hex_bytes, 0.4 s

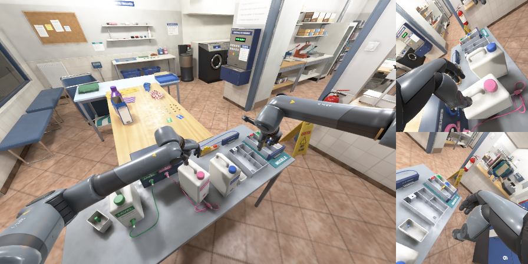R 317 448 449, 1 100 -1, 81 0 59, 52, tips 16 12 123, 27 81 124, 6 81 124, -13 40 67. L -29 508 416, 0 100 0, -67 0 -74, 52, tips 17 -12 124, 27 -81 125, 6 -81 125, -13 -40 66. Base. Camera 1688, 0 63 77, 100 0 0

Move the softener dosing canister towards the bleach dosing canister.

800800800800800800749800800800800800800800800800800800800800800A6F800800800752800800800800800800800800800800800800800800800
